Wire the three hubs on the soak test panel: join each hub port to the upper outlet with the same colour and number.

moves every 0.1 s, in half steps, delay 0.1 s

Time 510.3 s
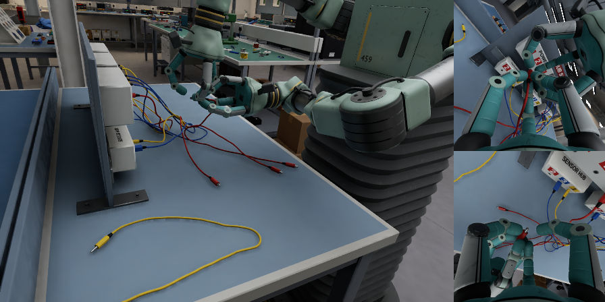C527 R483548407481598494457498590028t500479632i518511632m477510634e511478478 L491549408407500463500400500005t500511647i510494647m493493646e565539364

R488440564
R491444581
R495458578m502500499
R498470560
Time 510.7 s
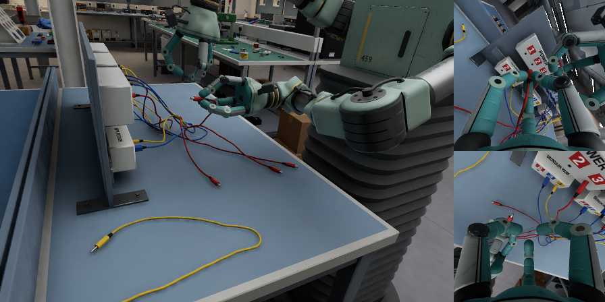C527 R481539416481598493457498590026t500479632i518511632m481510633e511472487 L491549408407500463500400500005t500511647i510494647m493493646e565539364

R500482535
R503492514
hold
hold
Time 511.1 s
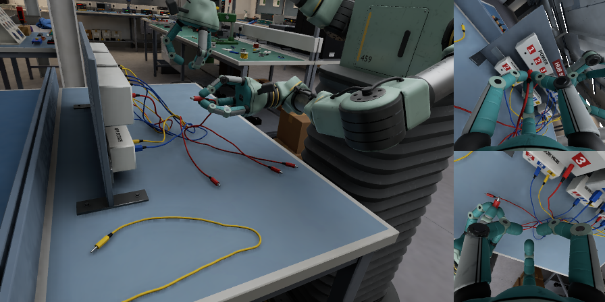C527 R480535424481598493457498590026t500479632i518511632m482510633e511470495 L491549408407500463500400500005t500511647i510494647m493493646e565539364

hold
hold
R504498515503492499500
R507500535505482498500 L500496500
R509502571509462495500 L486490496502496494500
